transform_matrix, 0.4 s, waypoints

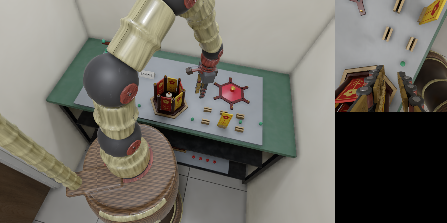R 334 -376 216, 1 1 -100, -100 0 -1, 22. Base. Camera -259 -82 1039, 52 -11 -84, -19 -98 2
matrix: -0.001 -1.000 0.008 0.334 -1.000 0.001 0.010 -0.376 -0.010 -0.008 -1.000 0.216; gripper: 0.022
base: 0.000 0.000 0.000

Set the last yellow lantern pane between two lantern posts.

matrix: -0.393 -0.920 -0.002 0.227 -0.920 0.393 0.002 -0.499 -0.001 0.003 -1.000 0.183
